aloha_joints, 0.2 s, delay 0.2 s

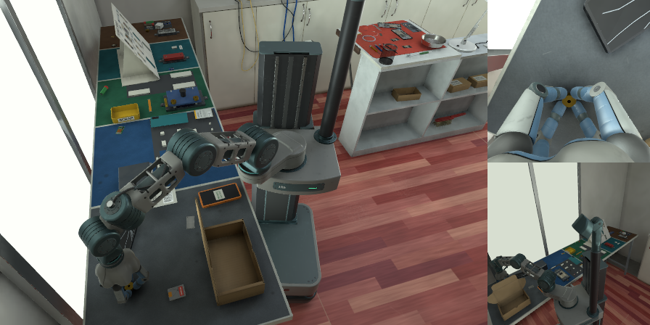R joints 45 -1 54 59 1 67 -144, 547 -469 18, 0 0 -100, -18 98 0, 19, tips 0 -17 157, 18 0 157, 0 20 157, -20 0 157. Torso joints 580. Base. Camera 945 -125 933, -70 -3 -71, -3 100 0
[0.780, -0.022, 0.934, 1.037, 0.009, 1.170, -2.518, 0.12, 0.000, -0.017, 0.157, 0.018, 0.000, 0.157, 0.000, 0.020, 0.157, -0.020, 0.000, 0.157, 0.580, 0.000, 0.000, 0.000]

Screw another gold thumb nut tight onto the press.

[0.784, -0.022, 0.804, 1.022, 0.013, 1.313, -2.534, 0.02, 0.000, 0.002, 0.146, -0.010, 0.000, 0.139, 0.000, -0.009, 0.139, 0.008, 0.000, 0.140, 0.580, 0.000, 0.000, 0.000]
